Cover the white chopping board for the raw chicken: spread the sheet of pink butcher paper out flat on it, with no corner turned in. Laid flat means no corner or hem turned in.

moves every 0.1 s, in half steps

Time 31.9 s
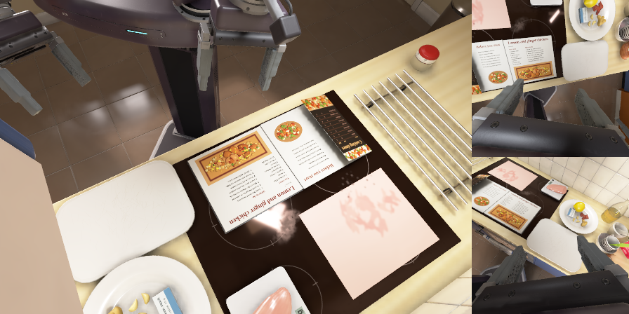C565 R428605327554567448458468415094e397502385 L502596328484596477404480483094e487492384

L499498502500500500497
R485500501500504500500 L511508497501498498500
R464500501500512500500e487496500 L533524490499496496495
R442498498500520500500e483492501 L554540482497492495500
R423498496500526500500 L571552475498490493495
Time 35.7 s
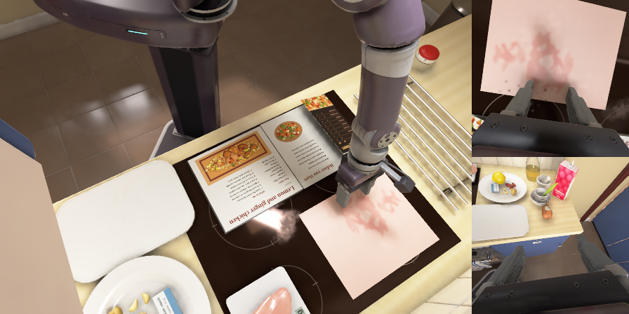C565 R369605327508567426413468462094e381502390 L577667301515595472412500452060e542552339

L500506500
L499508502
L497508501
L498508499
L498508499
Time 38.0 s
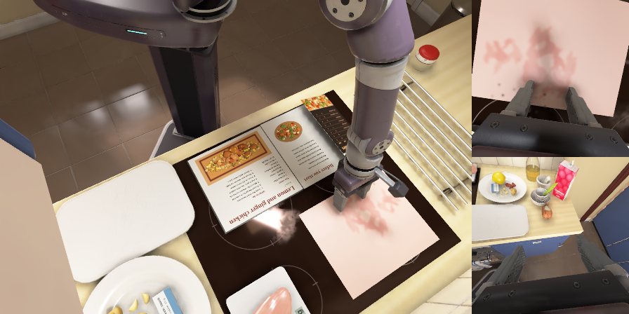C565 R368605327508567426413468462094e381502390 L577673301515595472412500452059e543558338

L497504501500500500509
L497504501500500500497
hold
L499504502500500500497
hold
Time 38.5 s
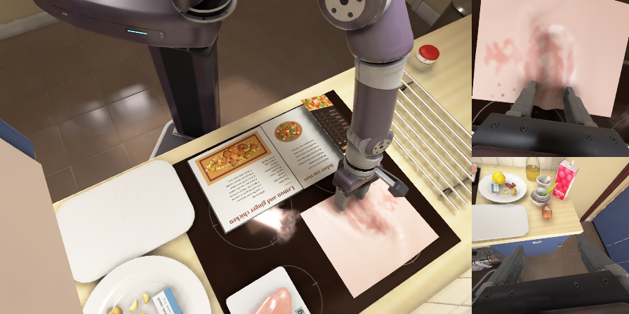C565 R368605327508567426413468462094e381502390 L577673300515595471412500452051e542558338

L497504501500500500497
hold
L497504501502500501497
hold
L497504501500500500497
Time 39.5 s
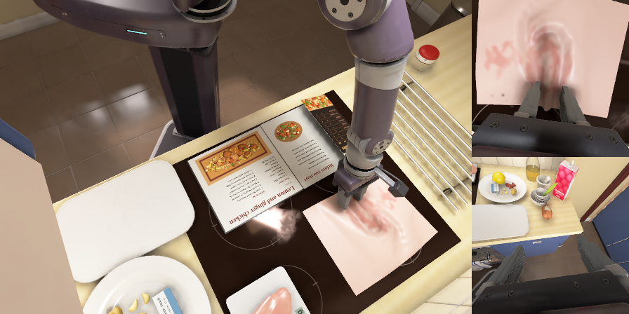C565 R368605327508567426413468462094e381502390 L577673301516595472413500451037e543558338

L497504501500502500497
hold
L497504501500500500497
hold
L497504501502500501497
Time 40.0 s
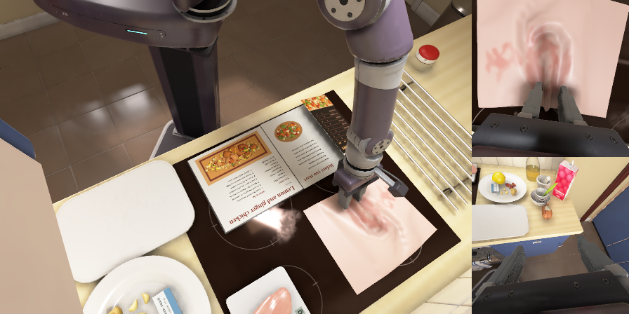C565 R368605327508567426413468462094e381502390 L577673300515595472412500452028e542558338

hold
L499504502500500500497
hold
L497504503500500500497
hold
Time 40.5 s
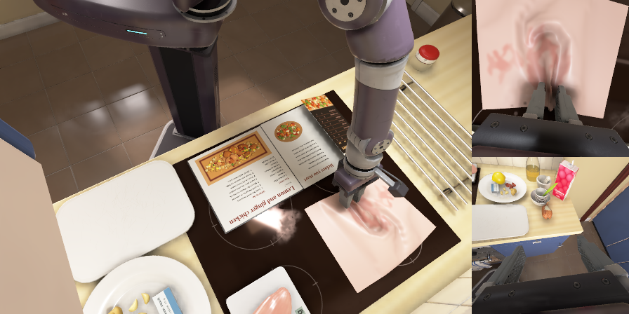C565 R368605327508567426413468462094e381502390 L577673301515595472412500452022e543558338

L497504501500500500497
hold
L497504501500500500497
hold
L499504502500500500497
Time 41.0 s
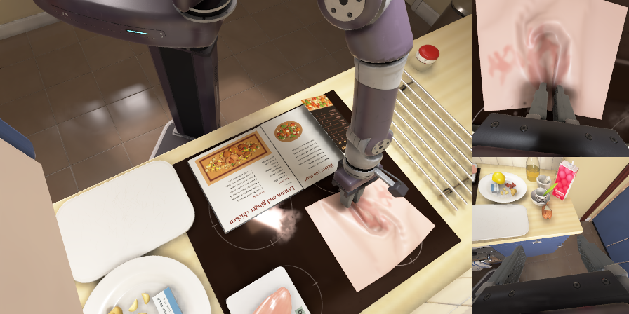C565 R368605327508567426413468462094e381502390 L577673300516595472413500451014e542558338

hold
L497504501502502501497
hold
L497504501500500500497
hold
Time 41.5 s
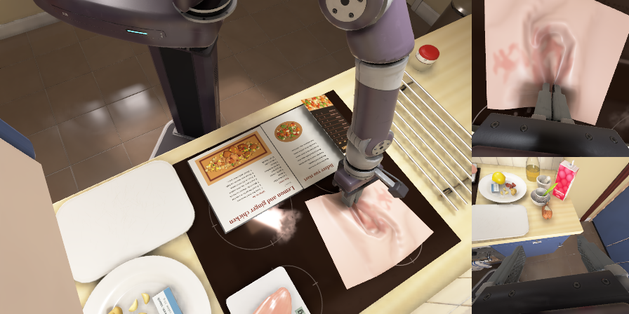C565 R368605327508567426413468462094e381502390 L577673300516595472412500452007e543558338

L499504504500500500497
hold
hold
L497504501
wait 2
L493480502
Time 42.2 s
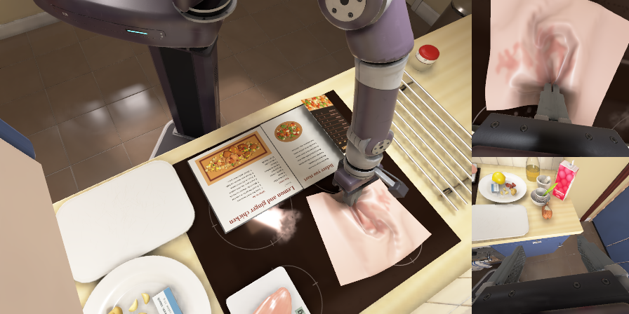C565 R368605327508567426413468462094e381502390 L577673301515595472412500452002e542558338

L487452502
L479426501
L465412503499500502500
L454406504
L448410504
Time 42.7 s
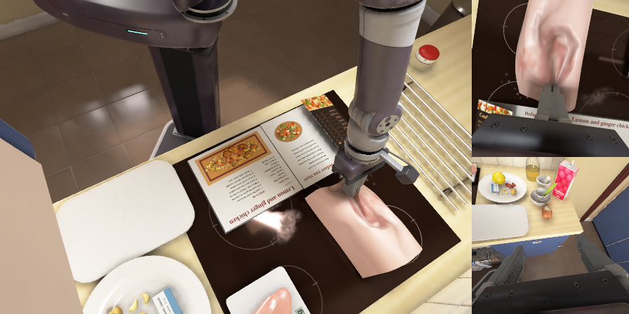C565 R368605327508567426413468462094e381502390 L569651301515595471412500452002e536538340

L438416503
L427426504
L417440504
L406454505
L399472505
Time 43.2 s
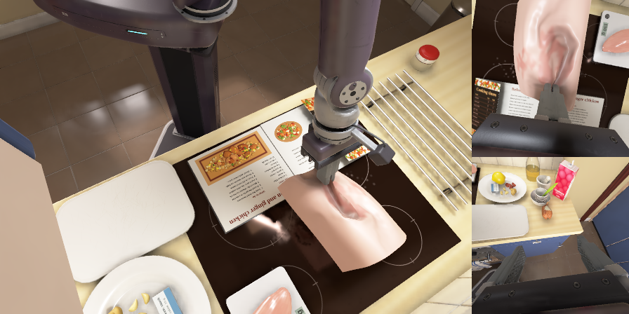C565 R369605327508567426413468462094e381502390 L550635302516595472412500452002e520519343

L395486506501502503500
L395494506
L396498504501500503500
L393500505
L393500505
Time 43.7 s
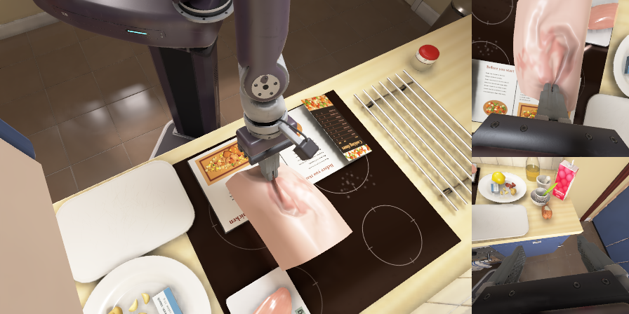C565 R368605327508567426413468462094e381502390 L519634303515595473412500452002e502516346

L396498504
L395498506
L393500505
L393500505
L393498505501502504500
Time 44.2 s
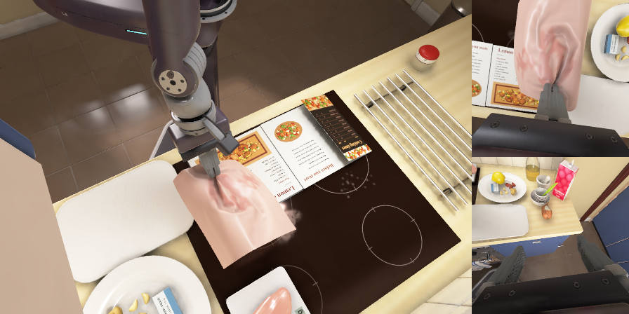C565 R368605327508567426413468462094e381502390 L490633304516595473412500452002e486514346

L393498505
L396500504
L395500506
Re502500501 L395500506501500503500e430498483
L395502506
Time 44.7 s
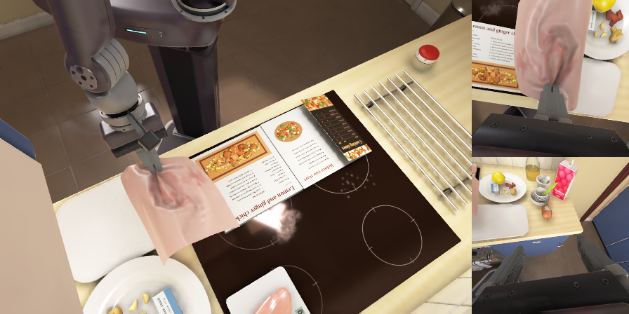C565 R368605327508567426413468462094e381502390 L462633306515595473412500452002e467514343

L396510504
L399522505
L406538505
L415552504
L429568504
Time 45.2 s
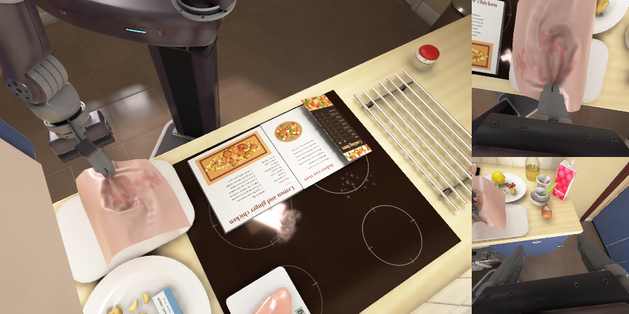C565 R368605327508567426413468462094e381502390 L437644307515595473412501452002e448523341

L444580503
L459584503
L473582504
L487568502
L495550503
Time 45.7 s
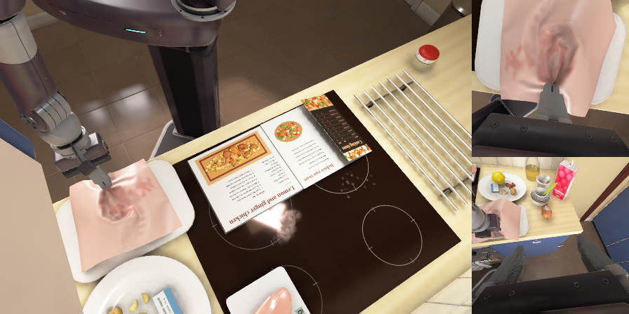C565 R368605327508567426413469462094e381502390 L428665307515595473412500452002e437543338

L501526503
hold
L502498501
hold
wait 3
L504498501
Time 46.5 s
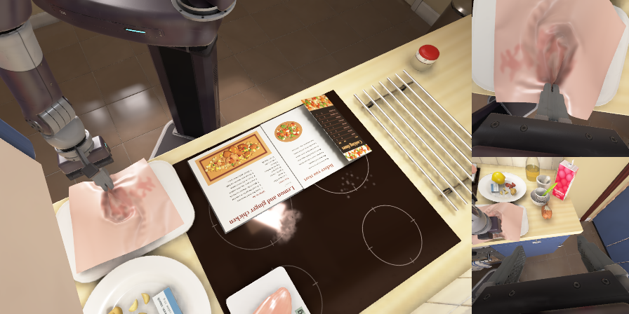C565 R368605327508567426413469462094e381502390 L428667307514595473412500452002e436546338

hold
hold
hold
L504502501
L506504500502498501500
L508506501502496501500
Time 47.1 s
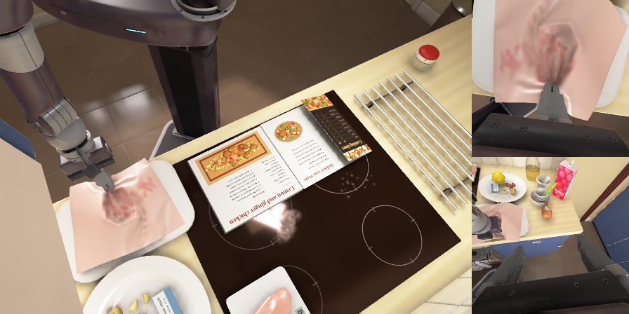C565 R368605327508567426413469462094e381502390 L429668307514595474412500452002e437547337

L508508501499496502500
L508508501499496502500
L506506500500496500500
L504506501
L502506501
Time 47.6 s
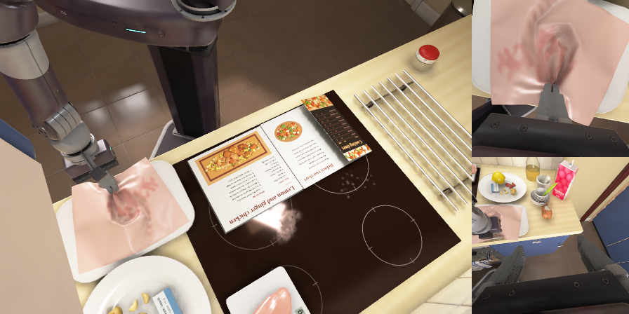C565 R368605327508567426413469462094e381502390 L430670307515596475414500449002e437549336

L502504501500500500528
hold
hold
hold
L501496503
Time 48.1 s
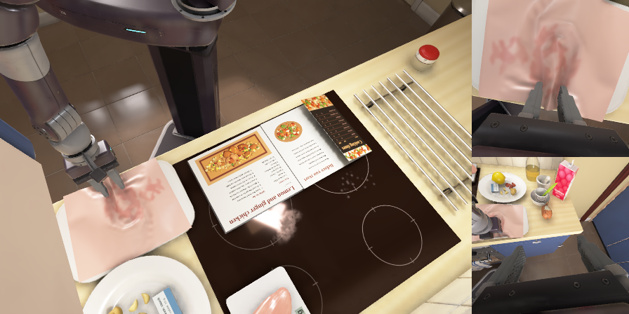C565 R368605327508567426413469462094e381502390 L430671307515596475414500449030e437550336

L501490503
L504488501
L504488501500500500510
L502486501
L502486501
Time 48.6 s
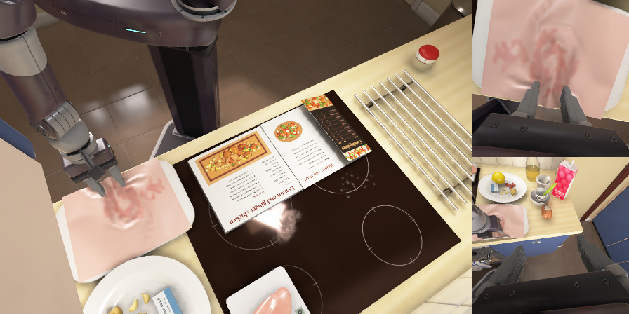C565 R368605327508567426413469462094e381502390 L430668307515596475414500449040e437547336

L501488503
L501488503
L502488501
L502490501
L504494501
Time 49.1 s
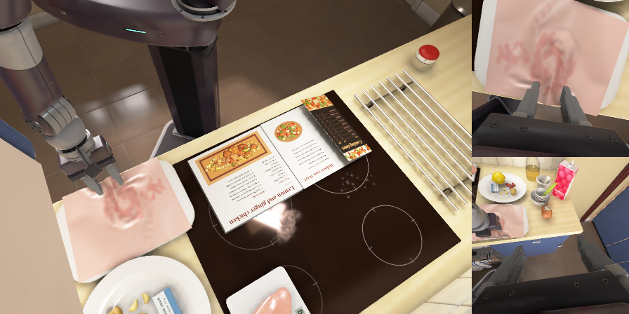C565 R368605327508567426413469462094e381502390 L430665307515596475414500449040e438544337

hold
hold
L501498503500500500528
L499502504
L497506503497502501500
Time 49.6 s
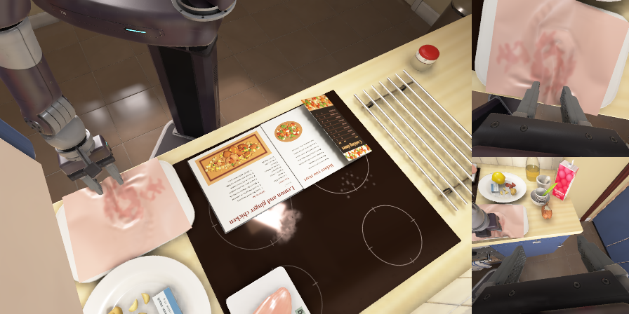C565 R368605327508567426413469462094e381502390 L430666307515596474414500449040e438544337

L495508503
L495506503500504500500
L495506503
L495508503500502500500
L499508504500502500500
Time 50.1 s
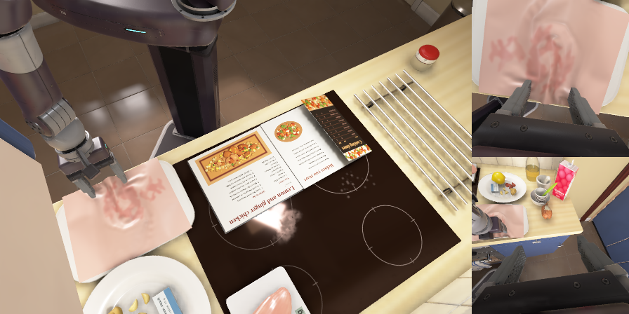C565 R368605327508567426413469462094e381502390 L428668307514595474413500451068e436547337

L501508504
L501508503
L502508501
L502508501
L501508503
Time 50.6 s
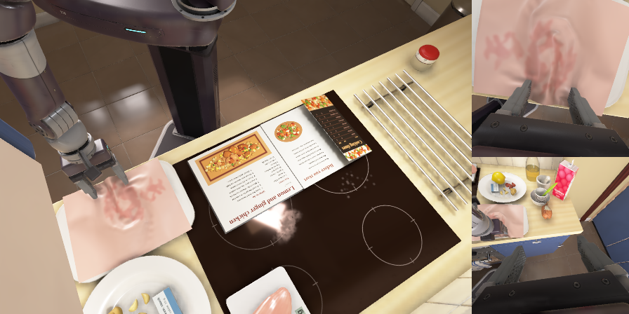C565 R368605327508567426413469462094e381502390 L428671307514595474412500452068e436550337

L501508503
L502508501
L502498501
hold
hold
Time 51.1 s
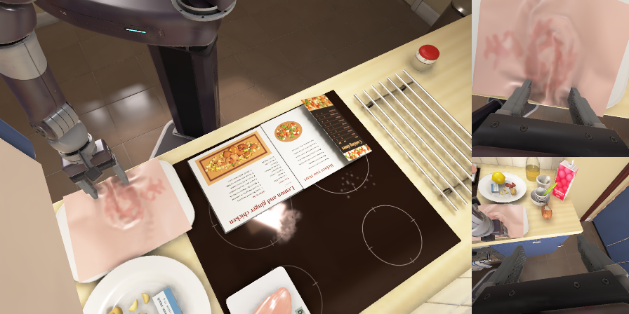C565 R368605327508567426413469462094e381502390 L428671308515595474412500452068e436550337

L502498501
hold
hold
L502500501
L502502501
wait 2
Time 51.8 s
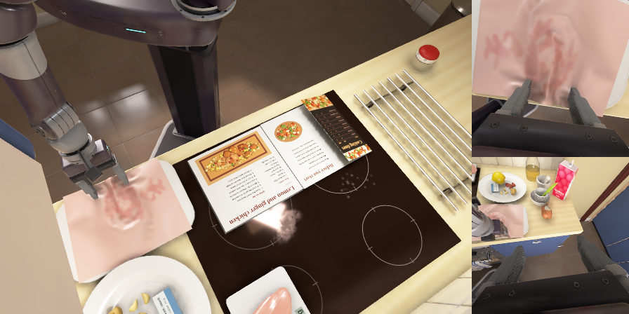C565 R368605327508567426413469462094e381502390 L428671307515595474412500452068e436550337

hold
L501502503500500500500
hold
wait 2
L502502501500500500500
hold
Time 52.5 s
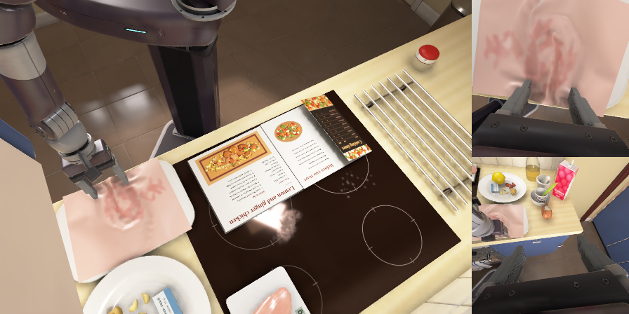C565 R368605327508567426413469462094e381502390 L428671307515595474412501452068e435551337

L502502501500500500500
hold
hold
hold
L502502501500500500500
hold
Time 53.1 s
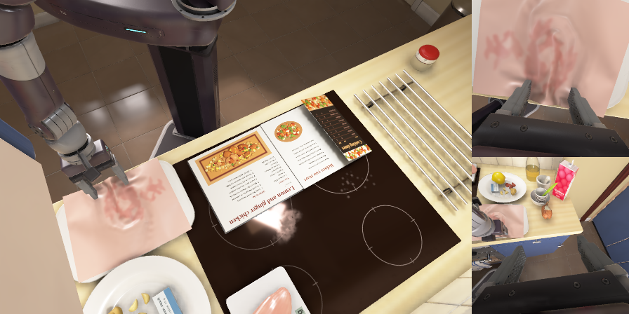C565 R368605327508567426413469462094e381502390 L428671307516595475412502452068e435551337

L504500501500500500500
hold
hold
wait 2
L502502501500500500512
L502502501500498500523
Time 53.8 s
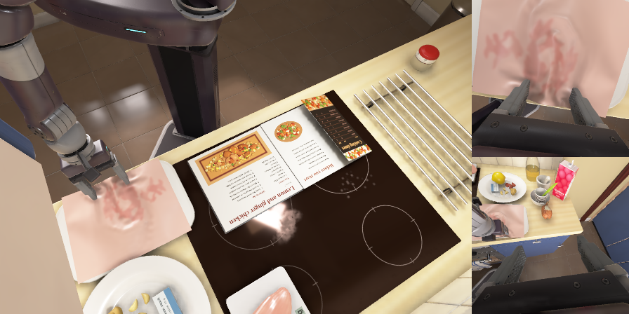C565 R368605327508567426413469462094e381502390 L428672307516595475412502452087e435551337

L503502499
hold
L502500501
L502498501
L502490501
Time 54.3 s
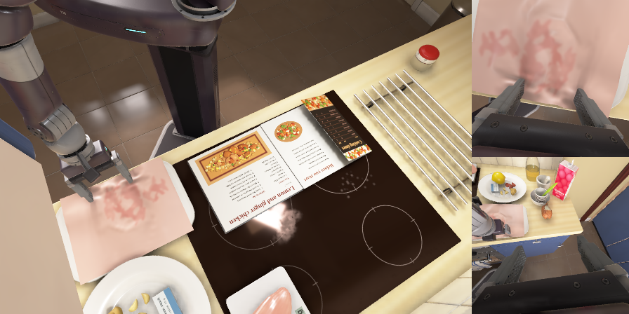C565 R368605327508567426413469462094e381502390 L428671307516595475413502451091e435551336

L502478501
L502466501
L503462503
L503476503500498500500
hold
